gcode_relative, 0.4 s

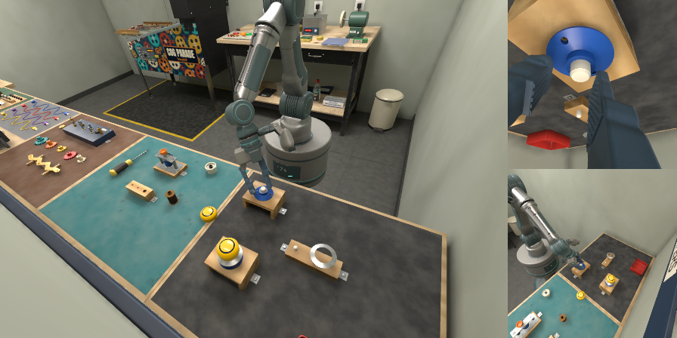R 510 67 95, 25 42 -87, -64 74 18, 38. Camera 966 310 651, -63 -39 -68, -45 89 -10

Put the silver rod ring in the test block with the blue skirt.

G91 G1 X20.7 Y42.8 Z12.2 A-0.6 B0.3 C-8.6 S78.0
